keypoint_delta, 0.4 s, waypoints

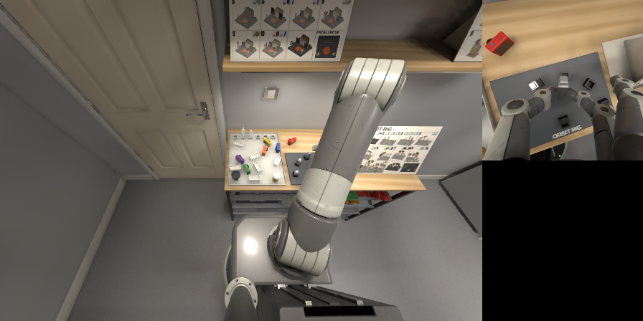R 484 770 563, 19 92 33, 95 -9 -31, 12, tips 0 -20 175, 30 95 176, 0 15 177, -30 94 176. Base. Camera 896, 0 84 55, 100 0 0

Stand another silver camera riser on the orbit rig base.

R499504488523491509499493512t500517493i500500500m500476488r500500500 B500500500
